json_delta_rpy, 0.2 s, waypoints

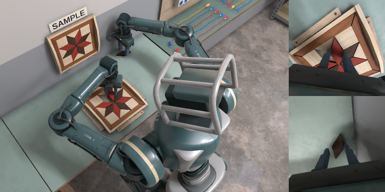R 610 -183 28, 0 0 -100, 100 2 0, 43. L 435 45 35, 0 0 -100, -71 -71 0, 33. Base. Camera -122 422 1051, 36 -40 -84, -67 -74 6

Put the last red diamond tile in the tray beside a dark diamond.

{"right": {"position": {"x": 0.0, "y": 0.0, "z": -8.0}}, "left": {"position": {"x": 0.0, "y": 0.0, "z": -5.0}, "grip": 0.23}, "base": {"forward": -0.1, "left": 0.0, "turn_left": 0.0}}
